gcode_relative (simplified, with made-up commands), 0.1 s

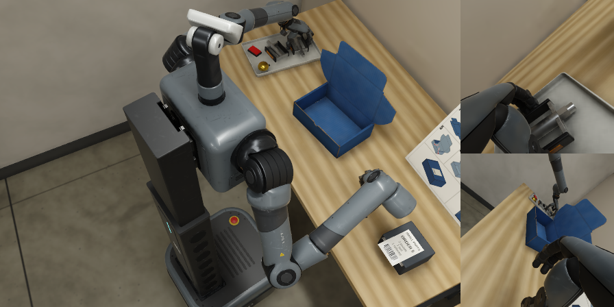R 391 -322 952, 17 3 -99, 36 93 9, 50, tips 17 14 124, 27 80 125, 6 80 125, -16 80 121. L 708 421 819, 0 -2 -100, -95 31 -1, 68, tips 16 -1 124, 27 -84 125, 6 -87 124, -13 -41 57. Base. Camera -283 -660 2219, 27 47 -84, 83 -55 -5

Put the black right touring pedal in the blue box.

T1 G91 G1 X0.0 Y0.0 Z0.0 A0.0 B0.0 C0.0 S50.5
T2 G91 G1 X0.6 Y0.0 Z0.9 A0.0 B0.0 C0.0 S52.7
T2 M100 (index) 0.0 -1.7 0.9
T2 M100 (ring) -0.2 -1.2 -0.9
